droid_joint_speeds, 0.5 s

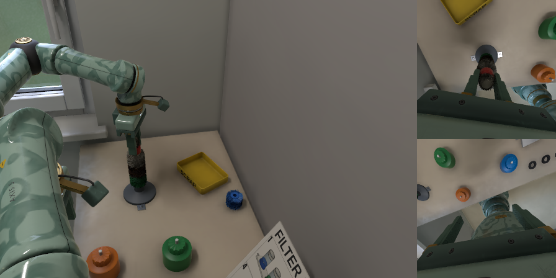R joints 113 3 -80 113 -109 114 -105, 282 46 301, 0 0 -100, 0 -100 0, 110. L joints 42 91 -34 120 125 -109 53, 358 436 188, 1 0 -100, -20 -98 0, 31. Torso joints 334. Base. Camera 478 -309 786, 9 79 -61, 100 -8 5

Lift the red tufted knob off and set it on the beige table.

[0.00, 0.00, 0.00, 0.00, 0.00, 0.00, 0.00, 0.00, -0.03, -0.01, 0.04, 0.00, 0.02, -0.04, 1.38, 1.00, 0.000, 0.000, 0.000, 0.000]
